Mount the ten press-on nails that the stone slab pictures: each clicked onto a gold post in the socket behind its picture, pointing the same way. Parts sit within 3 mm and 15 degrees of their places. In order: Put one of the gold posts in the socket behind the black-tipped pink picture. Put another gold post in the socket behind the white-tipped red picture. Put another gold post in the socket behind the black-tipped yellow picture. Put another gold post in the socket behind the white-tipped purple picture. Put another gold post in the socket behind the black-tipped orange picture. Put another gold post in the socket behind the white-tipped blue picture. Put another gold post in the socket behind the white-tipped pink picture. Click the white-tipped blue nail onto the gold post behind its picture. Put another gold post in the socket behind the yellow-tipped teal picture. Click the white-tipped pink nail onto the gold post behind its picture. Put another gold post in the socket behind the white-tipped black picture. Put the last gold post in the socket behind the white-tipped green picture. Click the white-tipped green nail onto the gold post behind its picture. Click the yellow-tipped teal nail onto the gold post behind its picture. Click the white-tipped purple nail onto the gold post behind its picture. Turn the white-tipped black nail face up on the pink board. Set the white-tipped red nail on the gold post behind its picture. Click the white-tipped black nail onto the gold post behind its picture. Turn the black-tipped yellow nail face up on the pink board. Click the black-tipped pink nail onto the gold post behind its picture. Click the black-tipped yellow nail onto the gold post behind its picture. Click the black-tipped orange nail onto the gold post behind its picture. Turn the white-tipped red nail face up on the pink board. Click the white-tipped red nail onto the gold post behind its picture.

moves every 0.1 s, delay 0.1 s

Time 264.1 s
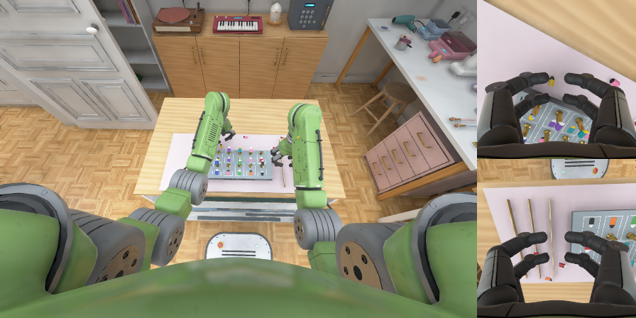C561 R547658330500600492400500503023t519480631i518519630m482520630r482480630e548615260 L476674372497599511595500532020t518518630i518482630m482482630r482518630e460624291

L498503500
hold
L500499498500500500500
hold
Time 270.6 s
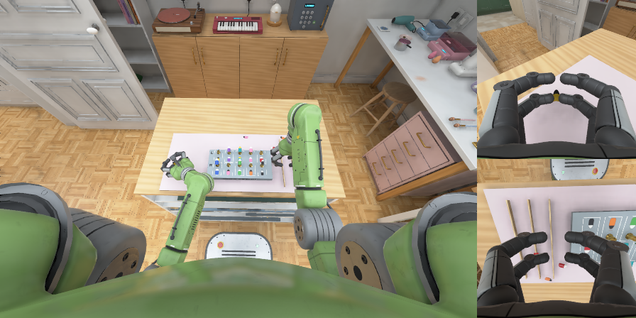C561 R547658331500600492400500502023t519480631i518519630m482520630r482480630e548615261 L424670339430530565568500573006t518512630i518490629m482489630r482511631e443641226

L503512499512500513500
L503512498508500508500
L502507497
L500503498
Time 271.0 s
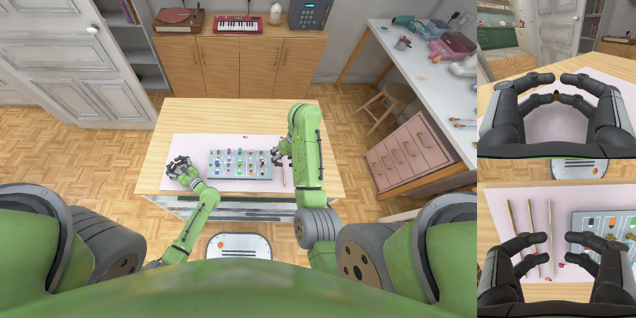C561 R547658331500600492400500502023t519480631i518519630m482520630r482480630e548615261 L425674338427509568568500573006t518512630i518490629m482489630r482511631e443643228

L500500499500500500500
hold
hold
L500500499
L500501499
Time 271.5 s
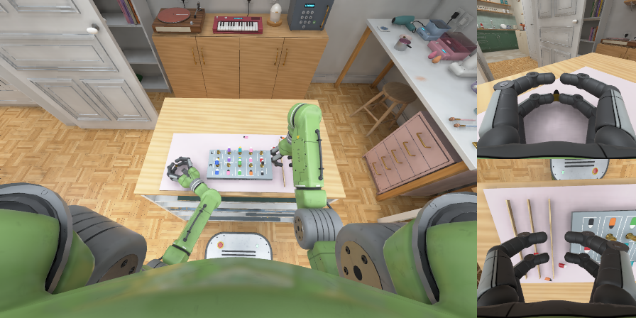C561 R547658331500600492400500502023t519480631i518519630m482520630r482480630e548615261 L425674338427507568568500573006t518512630i518490629m482489630r482511631e443643229

L500502498
hold
L501501498
L501501498
